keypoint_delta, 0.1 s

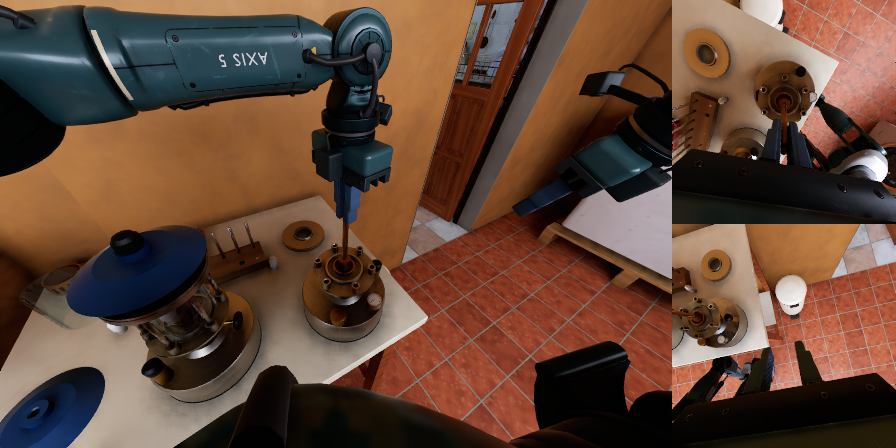R 301 197 283, -21 90 38, 88 1 47, 31. L 17 220 290, 0 100 0, 63 0 -77, 9. Base. Camera 488, 0 64 77, 100 0 0

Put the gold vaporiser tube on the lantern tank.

R500500500 L500502499488500504516500497 B500500500
